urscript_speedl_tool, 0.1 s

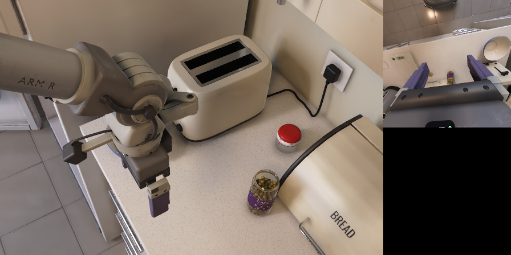R -65 580 333, 0 100 0, -51 0 86, 94. Camera 1808, 2 79 61, 100 -2 0

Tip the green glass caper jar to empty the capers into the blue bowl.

speedl(in_tool([-0.002, 0.000, 0.084, 0.00, 0.00, 0.00]), a=5)
rq_move(0)
